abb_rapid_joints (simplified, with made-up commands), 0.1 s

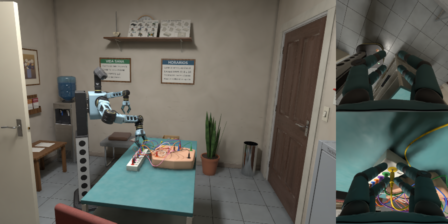R joints -13 81 -8 123 49 -92 27, 354 -457 70, 3 -44 -90, 99 15 -4, 17, tips 19 -16 131, 19 17 131, -19 11 130, -19 -11 131. L joints 61 78 -52 128 87 -105 -133, 372 318 206, 0 10 -100, 100 -1 0, 24, tips 19 20 131, 19 -20 131, -19 -20 131, -19 21 132. Torso joints 725. Base. Camera -90 -2126 693, 37 91 -19, 93 -37 2
T_ROB_R: MoveAbsJ [-12.5,80.6,-7.8,122.9,48.7,-92.0,27.1], v10, fine, tool0;
T_ROB_R: g_MoveTo 17.1;
T_ROB_R: Set_thumb [18.5,-16.5,130.9];
T_ROB_R: Set_index [18.6,16.9,131.1];
T_ROB_R: Set_middle [-18.6,10.9,130.2];
T_ROB_R: Set_ring [-18.6,-11.4,131.2];
T_ROB_L: MoveAbsJ [60.5,77.8,-52.1,127.6,86.6,-104.7,-133.4], v10, fine, tool0;
T_ROB_L: g_MoveTo 23.7;
T_ROB_L: Set_thumb [18.6,20.0,131.5];
T_ROB_L: Set_index [18.6,-19.9,131.2];
T_ROB_L: Set_middle [-18.6,-20.3,131.4];
T_ROB_L: Set_ring [-18.6,20.7,131.6];
Set_torso [725.3];
Set_base [0.0,0.0,0.0];

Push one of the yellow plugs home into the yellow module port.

T_ROB_R: MoveAbsJ [-12.4,80.1,-8.4,122.5,48.1,-91.7,26.9], v30, fine, tool0;
T_ROB_R: g_MoveTo 17.0;
T_ROB_R: Set_index [18.6,16.6,131.0];
T_ROB_R: Set_middle [-18.6,-2.1,124.2];
T_ROB_R: Set_ring [-18.6,1.6,125.5];
T_ROB_L: MoveAbsJ [60.6,77.7,-52.1,127.6,86.6,-104.8,-133.4], v10, fine, tool0;
T_ROB_L: Set_index [18.6,-20.0,131.2];
T_ROB_L: Set_middle [-18.6,-20.2,131.3];
T_ROB_L: Set_ring [-18.6,20.4,131.5];
Set_base [-0.1,-0.1,0.0];
